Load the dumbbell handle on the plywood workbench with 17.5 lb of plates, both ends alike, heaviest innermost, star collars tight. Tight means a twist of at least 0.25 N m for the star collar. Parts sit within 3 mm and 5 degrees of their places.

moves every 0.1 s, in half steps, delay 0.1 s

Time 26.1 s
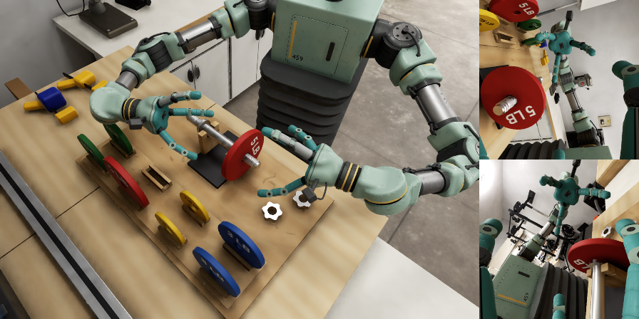C554 R480627374598500478500600500142t500417646i571541646m429541646e437638456 L521625351411509545478406475142t500578647i588449634m412449634e637634354

L509462419529458460500t500503500i493504506m506504505
L509474418530458458500t500497502i491505508m509505508
L508482415530458458500t500498501i493504506m506504506
L509488413529458460500t500496500i491505506m509505507
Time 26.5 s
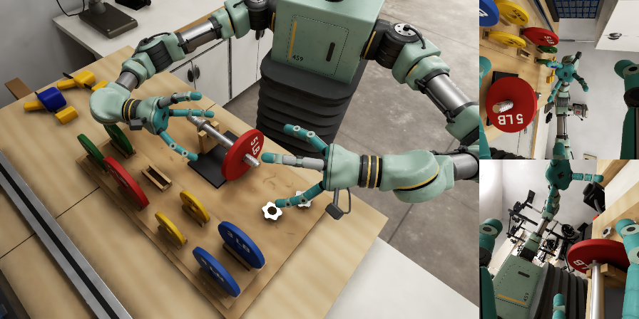C554 R480627374598500478500600500142t500417646i571541646m429541646e437637455 L523618336406525524466419452142t500581647i579454641m420454640e640618353

L508492411529456460500t500497500i489506504m512506505
L508494411529456460500t500498499i489506502m512507502e449418499
L508494411530458458500i490506501m511506501
L507494412529458460500t500497500i490506500m510506500
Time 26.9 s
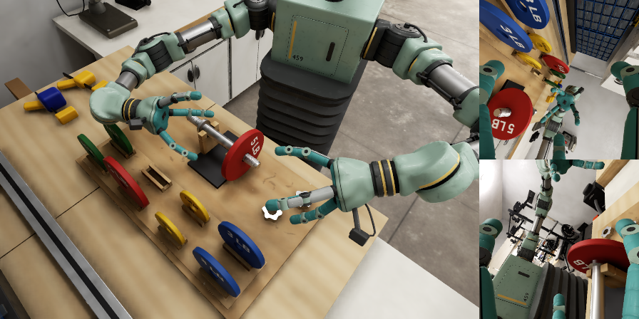C554 R480627374598500478500600500142t500417646i571541646m429541646e437637455 L524617319411545507464439429139t500577647i567461647m433461647e636604353

L507502419529458460500t500491500i490506500m510506500
L506512427527458459500t500490500i490506500m510506500
L505530446527458459500t500491500i490506500m510506500
L502546462526460461500t500493500i490506500m510506500
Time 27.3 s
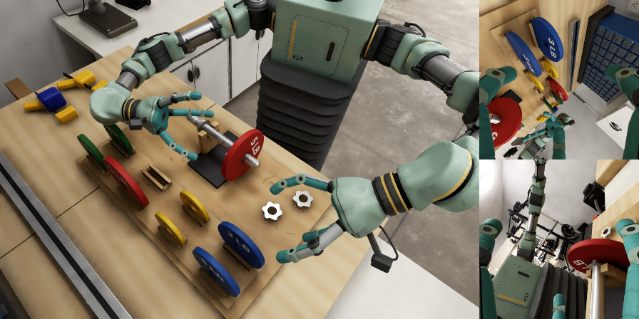C554 R480627374598500478500600500142t500417646i571541646m429541646e437637455 L526619303424565496472462412114t500568647i555468647m445468647e622592354

L502552479524466467500t500493500i490506500m510506500
L501544487517474474500t500492500i490506500m510506500
L501526496510484485500t500491500i490506500m510506500
Lt500491500i490506500m510506500
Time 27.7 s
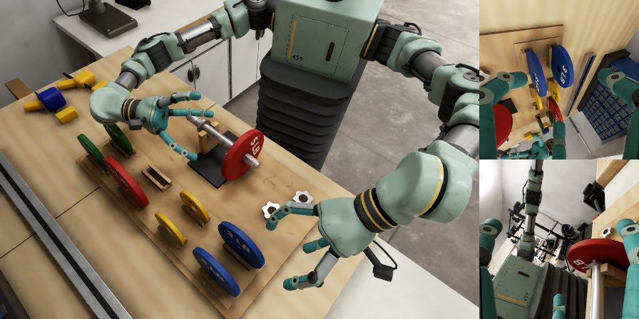C554 R480628374598500478500600500142t500417646i571541646m429541646e437637456 L526627297441580493486481403091t500560647i544475647m456475647e608589355

L505500504501498498500t500491500i489506500m511506500
L505498504t500491500i489506500m511506500
Lt500489500i495503500m505503500
Lt500488500i495503500m505503500
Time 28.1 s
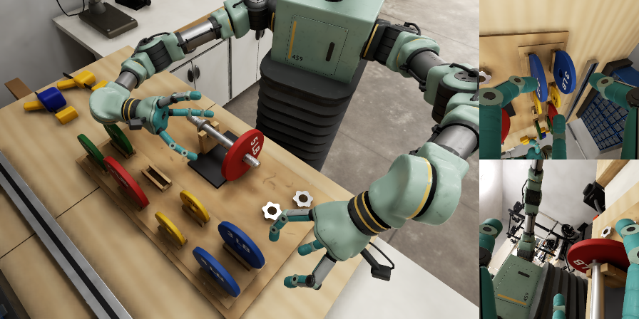C554 R480627374598500478500600500142t500417646i571541646m429541646e437637456 L526629297443582492489483402065t500549647i532482647m468482647e606589355

Lt500488500
R504498501 Lt500496499i495503498m505503498
R507500499 L502500505t500487496i482511493m518511493
R510500497 L504500506t500496500i500499500m501500500
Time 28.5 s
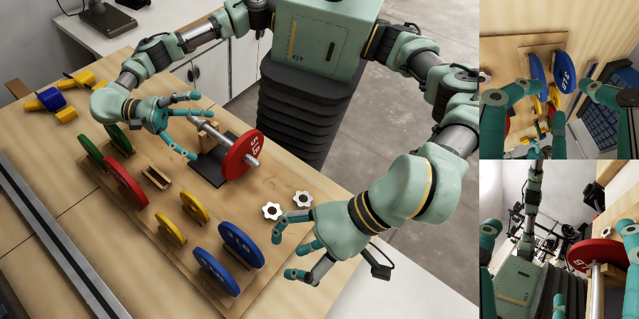C554 R480628374598500478500600500142t500417646i571541646m429541646e437637456 L526629297443582492489483402049t500536647i527485647m473485647e606589355

Lt500493499i493504498m507504498
Lt500502502i509495503m491495503
Lt500501501
Lm493496502
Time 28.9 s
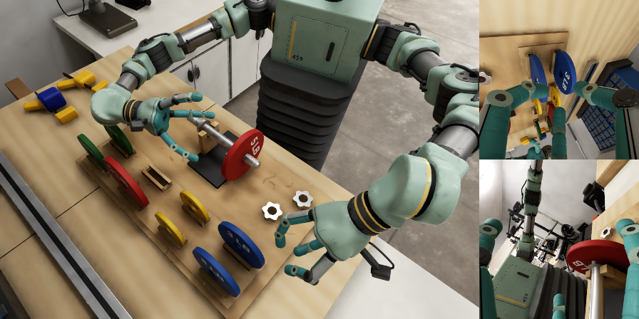C554 R481628373598500478500600500142t500417646i571541646m429541646e438638455 L526629297443582492489483402037t500530646i522488645m478488645e607589355

Li503498501
Rt500498499i502501499m498501499
Rt500491494i509505495m491505495 L503498503
Rt500481488i517510489m483510489
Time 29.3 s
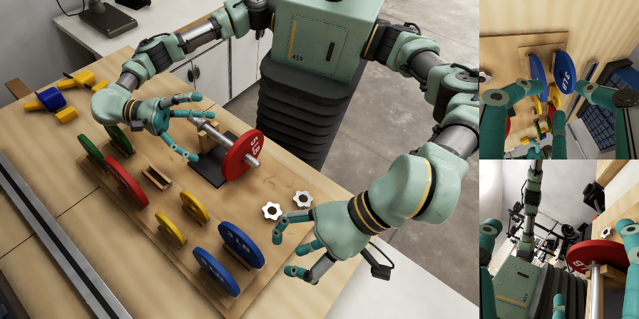C554 R480628373598500478500600500142t500417646i571541646m429541646e438638455 L526629297443582492489483402045t500531647i526485646m473485646e607589355

Rt500477483i521512484m479512484
Rt500482486i517510486m483510486
hold
hold
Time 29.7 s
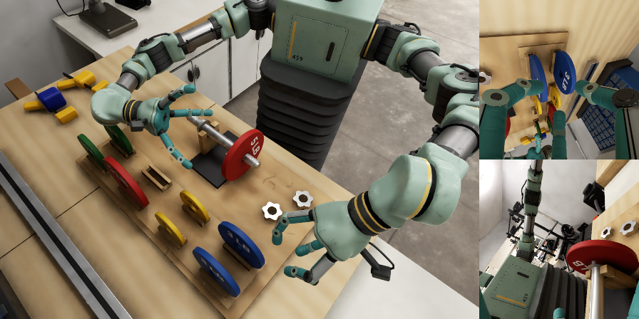C554 R480628373598500478500600500142t500394631i591552633m409552633e438638455 L526629297443582492489483402045t500531647i527485647m473485646e607589355

hold
hold
B500500496
B500500485
B500500469
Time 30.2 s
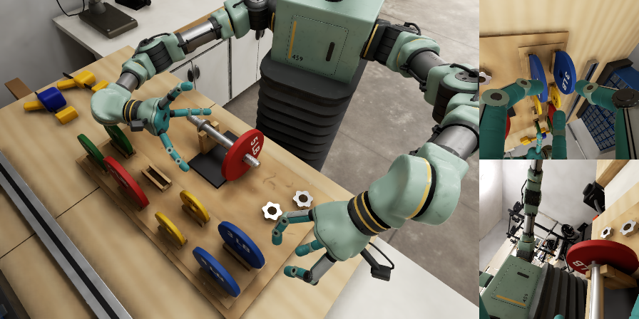C554 R480628373597500478500600500142t500391627i595554629m405555629e438638455 L526629297443582492489483402045t500531647i527485647m473485646e606589355

B500500454
B500500441
B500500431
B500499424
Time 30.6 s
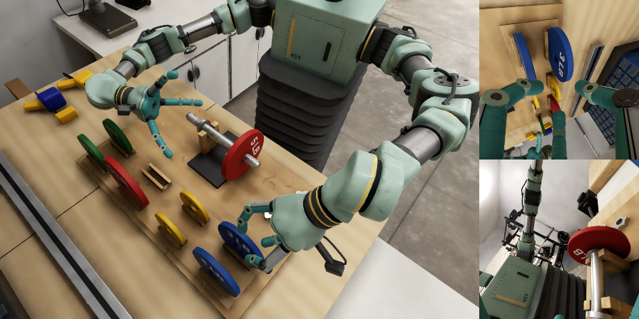C554 R470628384594500467500600500142t500391627i595554629m405555629e436638471 L506629303443582499478483404045t500531647i527485647m473485646e593589351

B500499422
B500499422
B500500427
B500500434
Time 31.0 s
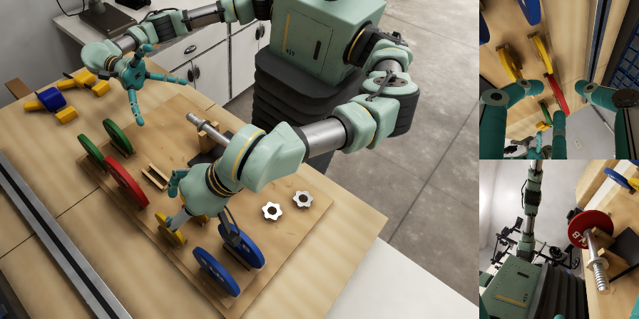C554 R452628409585500447500600500142t500391627i595554629m405555629e438638500 L470629322444582511458483411045t500531647i527485647m473485646e565589350

B500500446
B500500459
B500500475
hold
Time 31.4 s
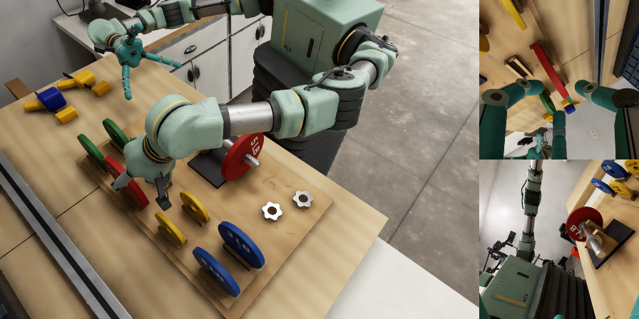C554 R443628429576500435500600500142t500391627i595554629m405555629e444638521 L447629340447582520444483419045t500531647i527485647m473485646e546589353

hold
hold
hold
hold
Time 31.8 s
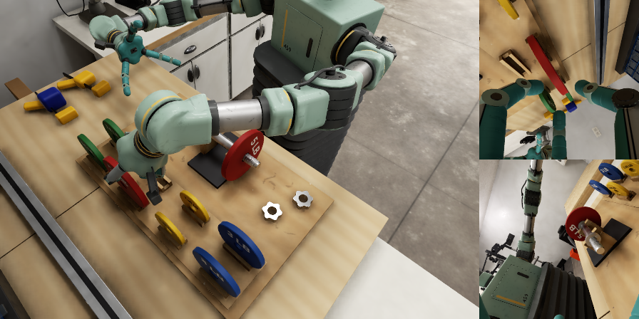C554 R442628431574500433500600500142t500391627i595554629m405555629e445638523 L445629342447582521443483420045t500531647i527485647m473485646e543589353

hold
R503530503t500505504i495497504m505497504 L497520512
R504564506 L491546518
R504602506i495497503 L483572526
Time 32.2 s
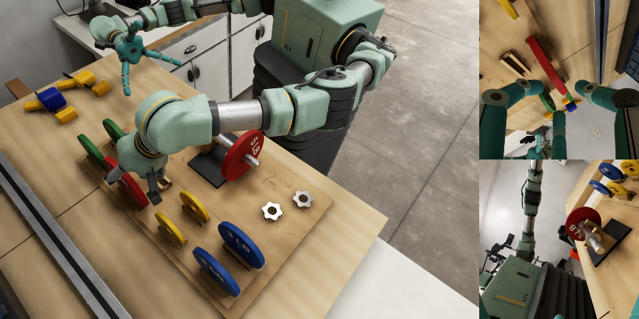C554 R442630431574500433500600500142t500393629i593553631m407554631e445640523 L445631342447582521443483420045t500531647i527485647m473485646e543591353

R501614507t500506505i496498503m504497503 L478580528
R502610505t500503502m502499502 L474582533
R504588506t500511506i488493508m513493508 L471580536
R504552506t500502501i498499501m502499501 L471574536500500500500
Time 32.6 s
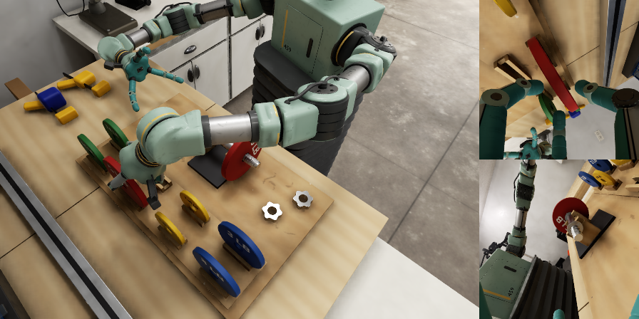C554 R442648432574500433500600500142t500399633i588551634m411551634e447647523 L441643346447582521443483420045t500531647i527485647m473485646e541596352

R505522504t500510505i487493507m512493507 L471566534t500496500i497502500m503502500
Rt500496499i504502497m496502497 L475556529t500495500i496502500m504502500
L483544521t500495500i496502500m504502500
Ri507504495 L492526514t500495500i496502500m504502500
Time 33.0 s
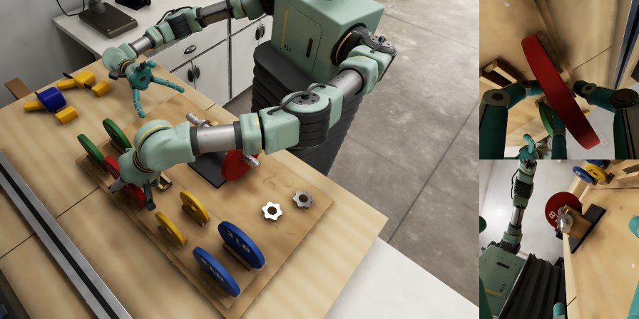C554 R442655432574500433500600500142t500406637i579546639m420546639e448650522 L435656352447582521442484420041t500528647i525486647m475486647e536603355

L500510506t500495500i496502500m504502500
Lt500495500i496502500m504502500
Lt500495500i496502500m504502500
Lt500495500i496503500m504502500
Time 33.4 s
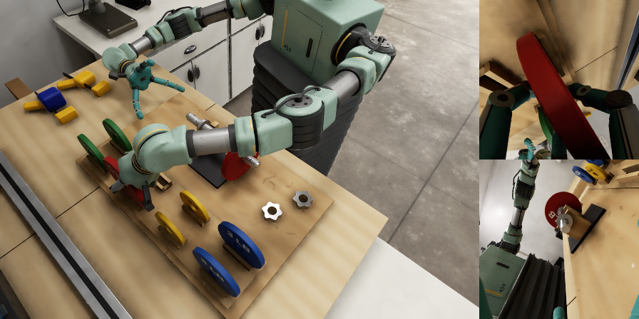C554 R442655432574500433500600500142t500400635i586550635m414550635e448650522 L433660354447582521443483420030t500522647i520488647m480488647e534606356

Lt500495500i496503500m504502500
Lt500501500i496503500m504503500
Li496502500m504503500
Li495502500m504503500
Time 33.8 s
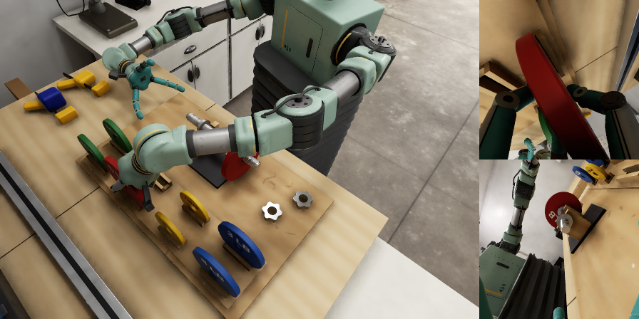C554 R442655432574500433500600500142t500400635i586550635m414550635e448650522 L433660353447582521443483420021t500519647i516491647m484490647e534606356

Li495502500m505502500
Li495503500m505503500
Li495503500m505503500
Li495503500m505503500
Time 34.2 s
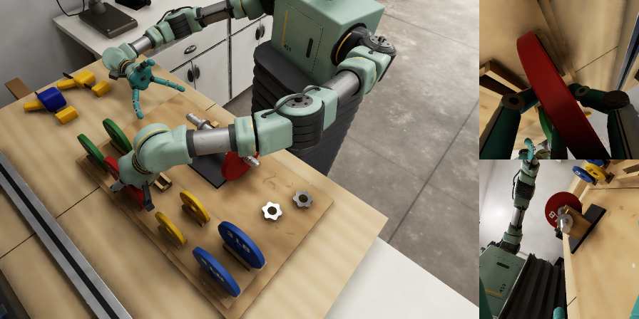C554 R442655432574500433500600500142t500400635i586550635m414550635e448650522 L433660354447582521442483420015t500521647i510494647m489493647e534606356

Li495503499m506504499
Li495504499m506504499
Lt500494497i493506495m507505495
Lt500483492i481512485m519512485
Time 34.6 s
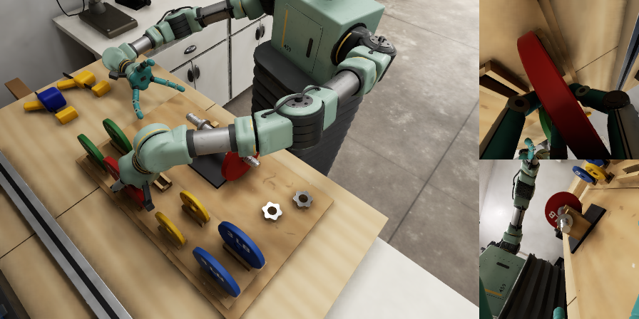C554 R442655432574500433500600500142t500400635i586550635m414550635e448650522 L433660354447582521442484420010t500521647i507495648m493495648e534606356

L504494500t500474486i471517473m529518473
L504470501i474513477
L507444505496502500500t500483491i480509485m522516481
L511424515487510501500t500482490i478510483m524518478
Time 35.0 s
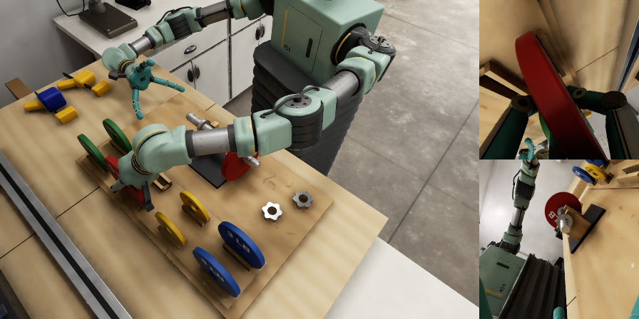C554 R442655432574500433500600500142t500400635i586550635m414550635e448650522 L433660354448583521442484420000t500515644i502502642m496494645e534606356

L519414529475520503500t500479488i476511480m526520475
L524422542466526504500t500477486i474512477m527521473
L532430549462530502500m525521474
L529448551463530500500t500477486m521523476
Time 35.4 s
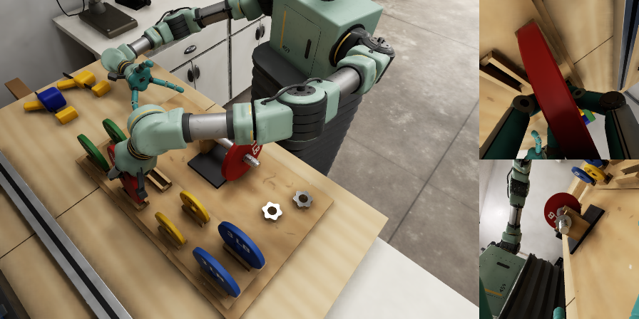C554 R441655432575500433500600500142t500400635i586550635m414550635e448650523 L434651357450585517435477427003t500515645i502504641m503492643e536597357

L526454549463528500500i474510478
L522466548463528500500i474510478
L521470549463528500500m520524476
L525468551463528500500
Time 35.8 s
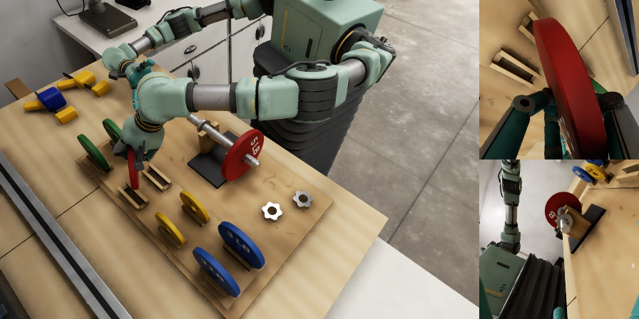C554 R442655432574500433500600500142t500400635i586550635m414550635e448650523 L438647366453588506423462449003t500514645i501503642m505490643e537586359

L528468554463528500500
L531470558463528500500t500478486
L530472559463528500500e490456537
L529474561463528500500e487454542
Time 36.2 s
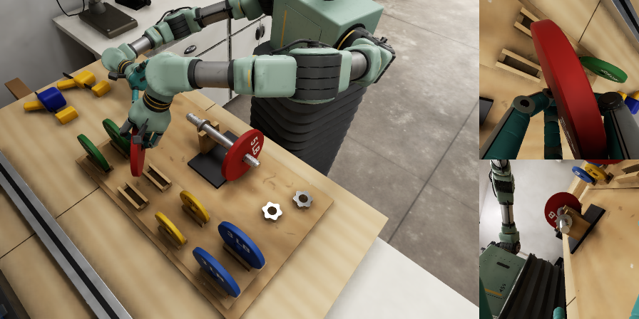C554 R442655432575500433500600500142t500400635i586550635m414550635e448650523 L441645374454589496416455469002t500513645i501503642m505490643e538580362

L529476561463528500500e488454545
L530478564463528500500i475512478e487454549
L533480567463528500500e485458552
L534484565463528500500e484460556
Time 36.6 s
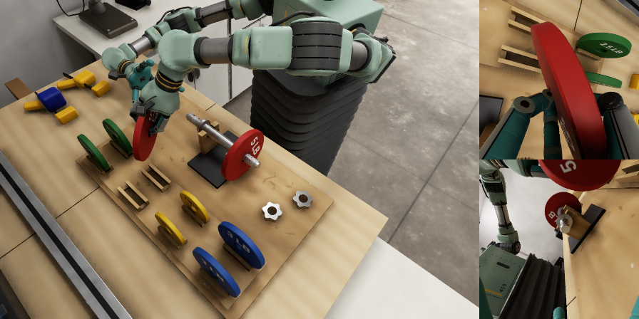C554 R441655432574500433500600500142t500400635i586550635m414550635e448650523 L444644385453587485413452494002t500513644i499502641m505489643e537572369

L534486565466528499500e483462558
L532490560466528499500e482466562
L531492558466528499500e479470563
L530496555463528500500e478476565
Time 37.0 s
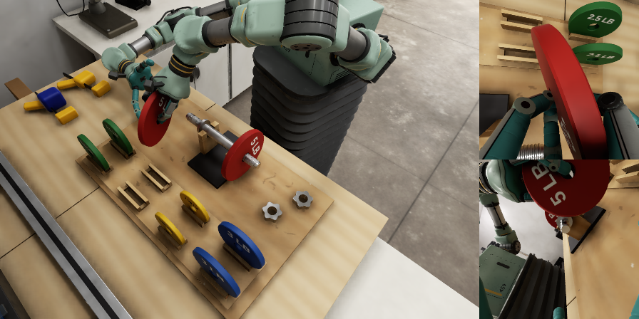C554 R442655432574500433500600500142t500400635i586550635m414550635e448649523 L449644396451583475413454519002t500512644i498502641m505489643e535564379

L529498552463528500500e478480566
L527502550465528501500i479513480m521526475e477484568
L528504548465528501500t500479487i482512482e479486569
L527506545466528499500e477492568
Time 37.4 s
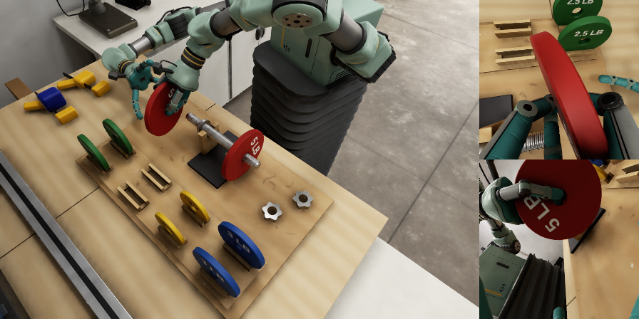C554 R442655432575500433500600500142t500400635i586550635m414550635e448650522 L452647405446577467418462543005t500512644i492502638m505489643e531560390

L527506545464528498500e474502561
L525508545466528499500e473512552
L526508543466528499500e473518541
L523508539470526501500e473522535
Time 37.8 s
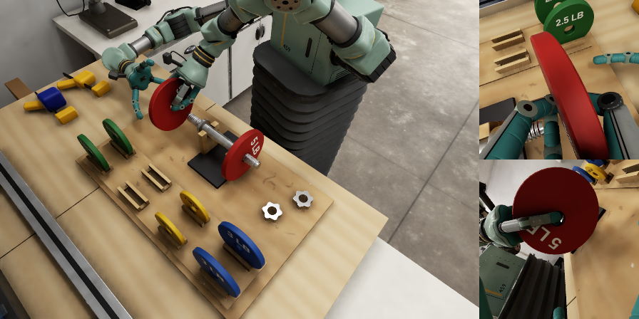C554 R442655432574500433500600500142t500400635i586550635m414550635e448649522 L455650413441570460427475564005t500512644i492502638m505489643e527559401

L521504534474522500500e476522527
L517498522483514500500i484512483e484516517
L513492512e493510508
Le496506500
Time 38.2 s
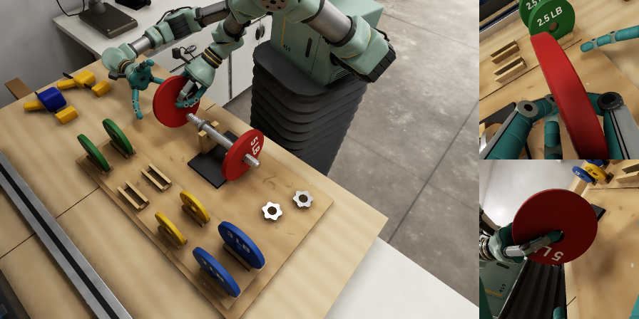C554 R442655432574500433500600500142t500400635i586550635m414550635e448650522 L458653419435564458437488577005t500512644i492502638m505490643e523562407

hold
hold
hold
hold
L509482499
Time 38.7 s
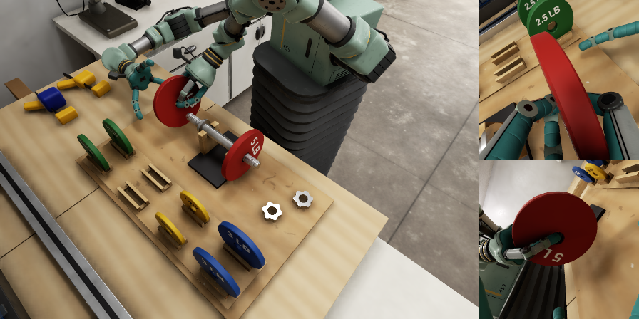C554 R442655432575500433500600500142t500400635i586550635m414550635e448650522 L458654419436564457437488577005t500512644i492502638m505490643e523562407

hold
hold
hold
hold
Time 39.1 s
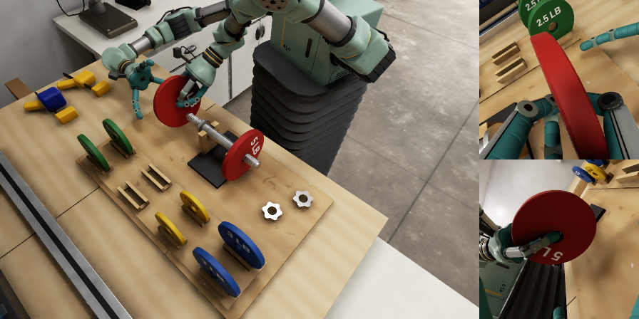C554 R442655432574500433500600500142t500400635i586550635m414550635e448650522 L458653419436564458437488577005t500512644i492502638m505490643e524562407

hold
L507488503506498507500
R510496497500502500500 L507488503510496513500
R527496487497504497500 L510488502513494516500
R546498471492506493500 L511488500512494513500
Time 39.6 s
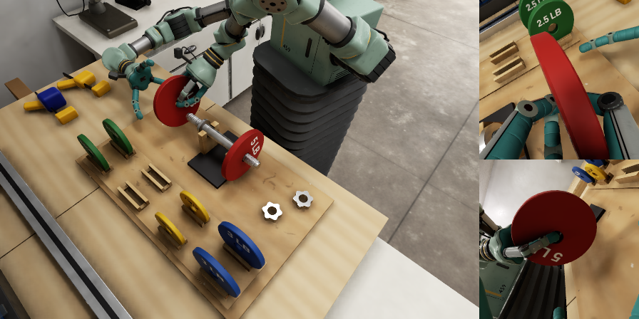C554 R442655432574500433500600500142t500400635i586550635m414550635e448650522 L458653419433562459437482576005t500512644i492502638m505490643e523562406

R567498458489506489500
R573498452487506488500 L508486501
R569494452490504492500e514534486
R556494458t500507505i497498504m504498504e507520481
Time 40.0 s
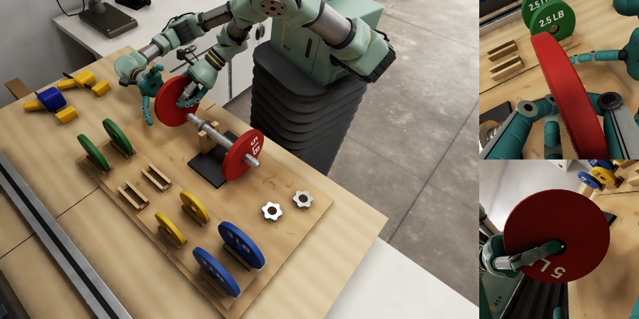C554 R452655425572491431507600494142t500400635i586550635m414550635e451656524 L458653419432561460436477573005t500512644i492502638m505490643e523563404

R538492470498502499500t500508505i496498504m505497504
R525494482t500507505m505497504
Rt500506504i494496505m506497505
Ri494496505m505497504
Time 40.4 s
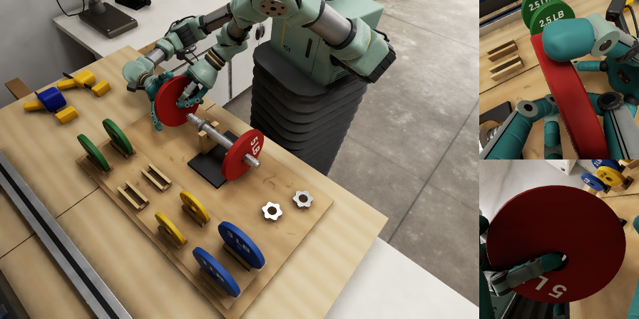C554 R458655420571489430508599492142t500407640i583548638m418547639e452659522 L458653419432561460436477573005t500512644i492502638m505490643e523563404

Rt500504502i494497504m505497503
Rt500499499i494497504m506496504
Ri494497504
Ri495497503
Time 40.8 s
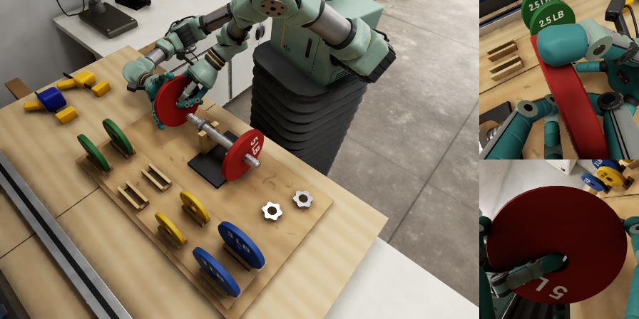C554 R458655420571489430508599492142t500408641i576544644m424543644e452659522 L458653419432561460436477573005t500512644i492502638m505490643e523563404

Rt500501500i498499500m501500500
Rt500512505i484491506m515492506
Rt500523508i469482508m531483508
Rt500531509i456475507m543475507 L504496500t500484491i488509488m519517482
L504500500t500494497i495503496m506507495
Rt500530508 L504502500t500501500i501500500m499500500
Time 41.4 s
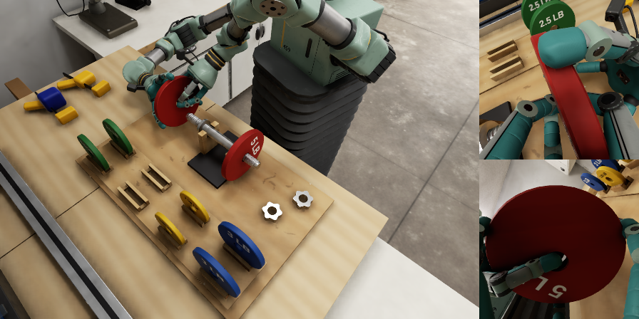C554 R457655420571489430507599492142t500411642i572542645m428542645e452659522 L458653419432561460436477573005t500512644i492502638m505489643e523563404

L506496500499498502500t500502500i502499500m498500500
Ri458474506m541474506 Lt500503499i504500500m498501499
Lt500504500i506500501m497501499
Lt500515501i526489507m484494501
